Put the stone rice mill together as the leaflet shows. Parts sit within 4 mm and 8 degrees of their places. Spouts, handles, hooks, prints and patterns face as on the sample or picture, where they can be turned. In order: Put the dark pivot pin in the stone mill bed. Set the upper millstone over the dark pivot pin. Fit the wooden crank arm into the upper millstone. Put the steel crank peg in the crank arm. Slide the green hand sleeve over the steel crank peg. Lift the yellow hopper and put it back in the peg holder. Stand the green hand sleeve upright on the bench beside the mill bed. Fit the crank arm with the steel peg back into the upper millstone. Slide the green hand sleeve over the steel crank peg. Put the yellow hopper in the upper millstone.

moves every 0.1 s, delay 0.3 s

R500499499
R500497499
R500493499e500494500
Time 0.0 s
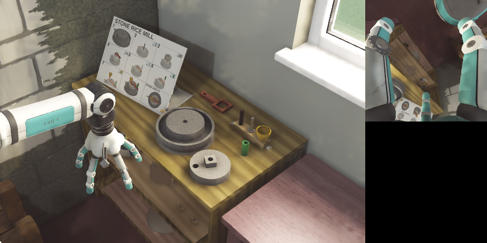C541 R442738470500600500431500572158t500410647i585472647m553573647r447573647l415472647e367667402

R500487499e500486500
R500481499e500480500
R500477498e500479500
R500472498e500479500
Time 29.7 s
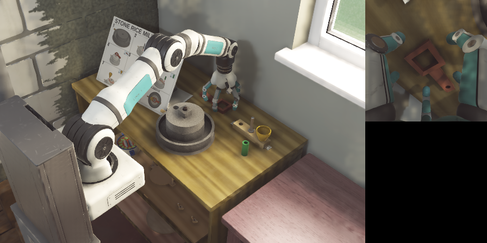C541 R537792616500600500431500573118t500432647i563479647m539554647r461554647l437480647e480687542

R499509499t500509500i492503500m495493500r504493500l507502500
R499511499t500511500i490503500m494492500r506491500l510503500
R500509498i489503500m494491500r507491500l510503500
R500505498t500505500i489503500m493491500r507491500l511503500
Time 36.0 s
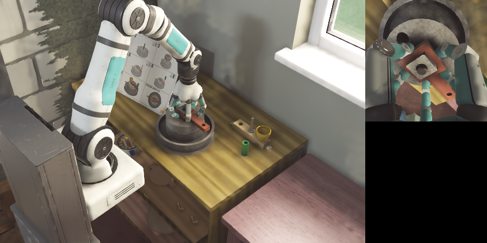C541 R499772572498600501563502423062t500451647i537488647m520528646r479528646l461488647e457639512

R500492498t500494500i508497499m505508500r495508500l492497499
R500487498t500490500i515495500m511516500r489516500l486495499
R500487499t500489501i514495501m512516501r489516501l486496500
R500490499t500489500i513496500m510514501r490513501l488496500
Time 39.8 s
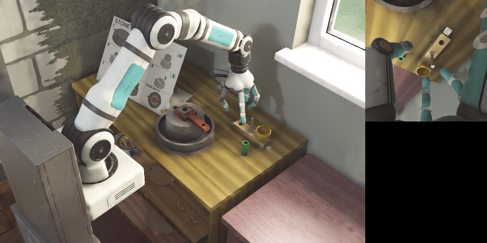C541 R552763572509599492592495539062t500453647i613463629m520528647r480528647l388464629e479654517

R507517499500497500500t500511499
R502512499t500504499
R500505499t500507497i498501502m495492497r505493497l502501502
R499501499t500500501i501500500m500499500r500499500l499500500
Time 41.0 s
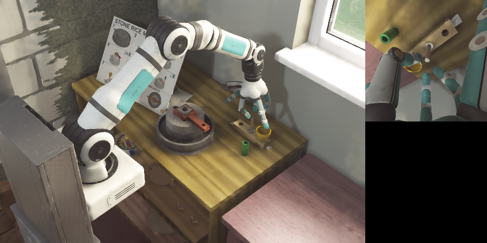C541 R561772571511599491583496555026t500477644i611464631m512517645r488517645l390464632e485662520

R500527499t500504500m497496500r503496500
R500528498t500505500m497496500r503495500
R500524499t500505500m497496500r503495500
R499518499t500505500m497496500r503495500
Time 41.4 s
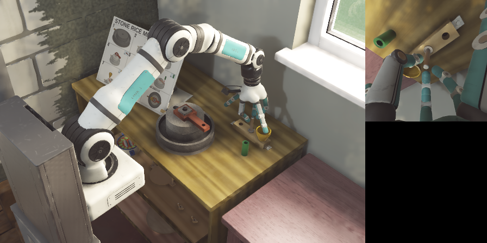C541 R561780572510599491583496555022t500479647i613464629m511515647r490514647l387463629e487666522

R499510499t500505500m497496500r504495499
Rt500505500m497496500r504495500
R500495499t500505500m499500499r501499499
R500488499t500508495i499500501m495493495r506492494l502500501
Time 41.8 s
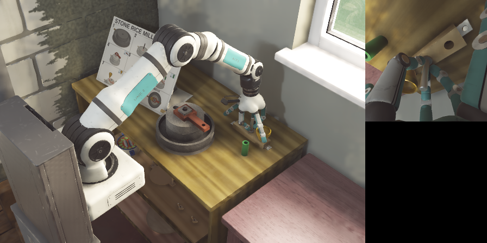C541 R561790572510599491583496555011t500485647i613464629m508511647r493510648l387463629e489671523

R499480499t500519486i495501504m488484487r512483486l506502505
R498473498500501500500t500528477i494502505m483477479r518476478l506502505
R489470495499504500500t500528477i494502505m482477479r518476478l506502505
R476470491499508499500i494502505l506502505
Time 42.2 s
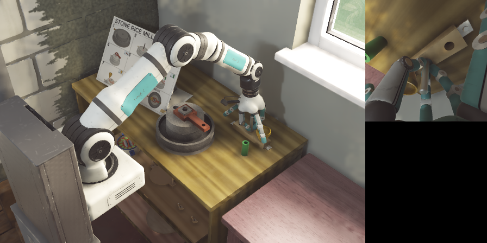C541 R561787572511599491583496555007t500488647i613464629m507509647r494508647l389464630e488668522

R465473487498512499500i494502505l506502505
R459476485497514499500t500527479i494502504r518476478l506502504
R458480484497514499500i494502504l506502504
R457481483497514499500i494502504m482477479l506502504
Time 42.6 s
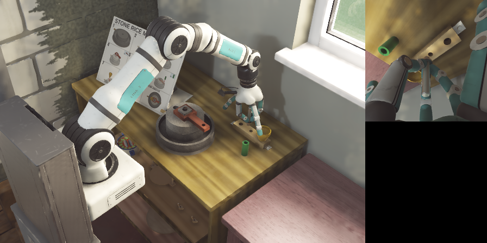C541 R554775569511599489588495548004t500489645i605466636m507509646r494507647l396466636e480657519

R457480483497514498500i493502504l507502504
R457480484498514498500i493502504l507502504
R459481484498513499500
R461482484498511499500i496501502r518477477l505502502
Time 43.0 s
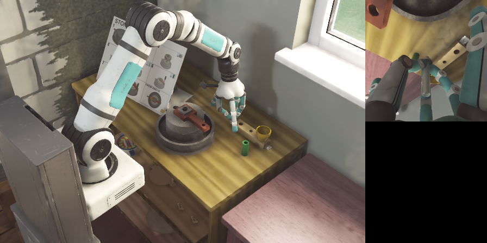C541 R535766562510598483596495528004t500489645i598468641m507509646r494507647l403468641e468644513

R468489488498507499500
R480500492499503500500
R491506496i498501501
hold
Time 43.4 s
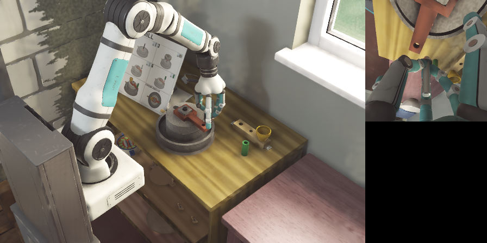C541 R518759556510597479599492511004t500489645i592470644m507509646r494507647l410471645e457636507

R500500498
hold
hold
R499501498501500498500
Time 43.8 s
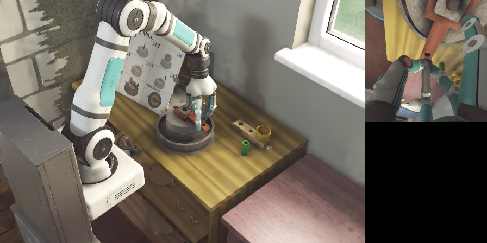C541 R514760555509597478599493510004t500489645i590471645m507509646r494507647l411471645e457636507

R498503498503501496500
R498504498
R500503499501500499500m481478478r519477477
R501503499
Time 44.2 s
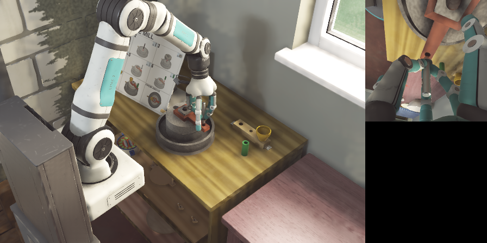C541 R514761555511597478599491510004t500489645i590471645m507509646r494507647l411471645e456636507

R500503499
R500503498
R500503497501500500500
R500504496503500501500
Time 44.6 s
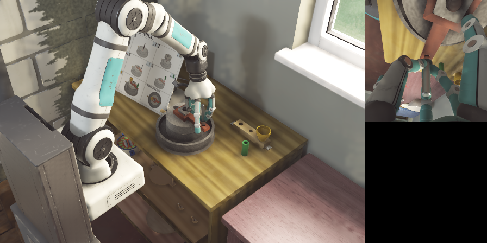C541 R514763555513597480599489509004t500489645i590471645m507509646r495507647l411471645e456636507

R501506495504500501500
R500509494505499502500
R500512494504498502500
R499514494502498501500
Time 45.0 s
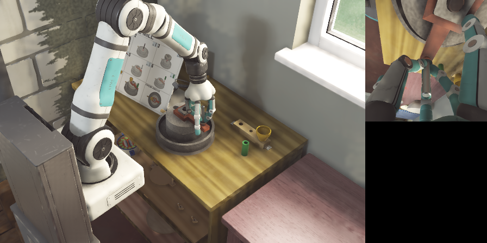C541 R514764554512598484599489509004t500489645i590471645m507509646r495507647l411471645e456636506

R498516495499498501500t500527478m483477479r517476478
R497518495497498500500
R497519496495498500500
R497516496495499500500
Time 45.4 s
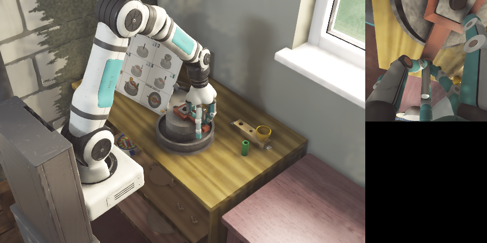C541 R514765553511599491599490510004t500489645i592472644m506509646r494507647l411471645e457635504

R498514496
R498510496496502500500
R498506496497503501500
R499504497498504501500
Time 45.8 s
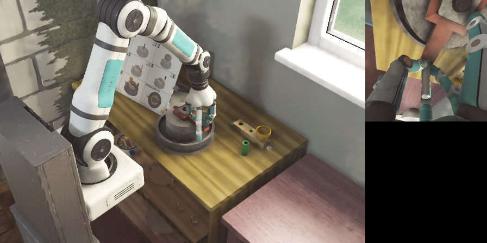C541 R514767553511599492599490512004t500490644i596471642m506509646r494507647l411471645e457635504

R500502498498504500500
R501501499499501500500
R502500499499498500500
hold
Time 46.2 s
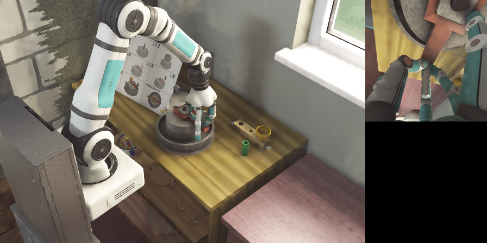C541 R514767553509599492599492507004t500490645i594470643m506509646r494508647l411471645e457635504

R501501499
hold
hold
Rt500521485i498501501m487482485r514481484
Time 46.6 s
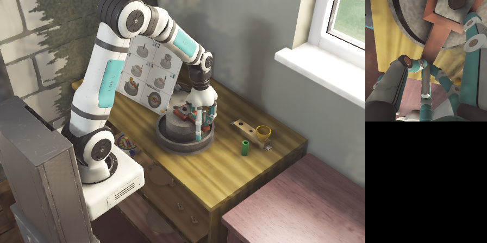C541 R514767554509599492599492508004t500489645i592470644m506509646r494507647l411471645e457635504

R500500498t500508496i499500500m495494496r505493496
R500499498t500499500i500500501m500501500r500501500
Ri500500501
R500499498t500500499i499500500m500500499r500501499
R500497498t500500499i501500499m500500499
R500488499t500498499m501502499r498502499l498499499
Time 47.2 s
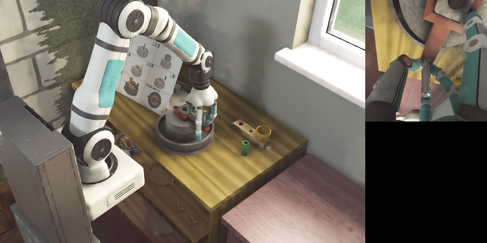C541 R514767554509599492599492508008t500487646i593470644m508510647r493509648l411471645e457635504

R500478499t500493500i508498495m504506500r495507500l491497496
R500465499t500487501i513496492m507510500r493510500l484495491
R502457498t500486501i513496491m507510500r492511500l487496492
R513463496501496501500t500487501i511496491m507510500r492511500l488496491
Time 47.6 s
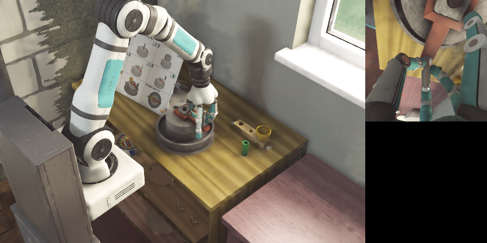C541 R514762553509599491599492508014t500484645i595469643m509512646r492511646l409470644e455634502

R526479494501491502500t500490501i505498496m506509501r493510500l490497492
R538501493501486503500i506498494
R544518491501483504500t500498500i507498494l495498496
R546526490501481504500
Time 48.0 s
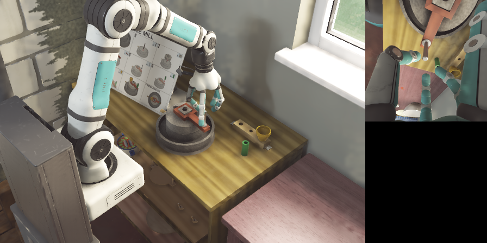C541 R520747552508599493599493514044t500468646i606466635m517524646r483523646l392465633e453632497

R545527490501481503500t500501500m501501500
R541530491502481503500
R537534492503481502500
R528540494502483502500
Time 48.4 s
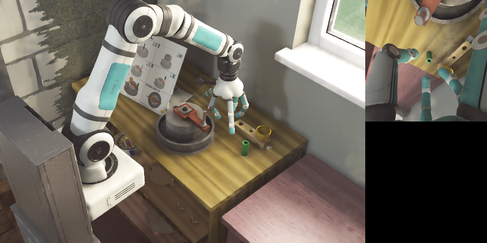C541 R540757549503600496591499541051t500466646i613463629m519527647r480527646l387463629e468639502

R518542496502486501500
R509535497501491500500
R502523498
R500511499
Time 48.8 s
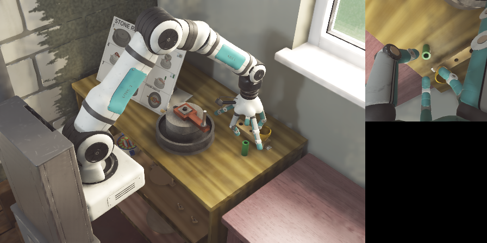C541 R552774546500600500578501563052t500466647i613463629m520528647r480527646l387463629e482650505

hold
hold
hold
hold
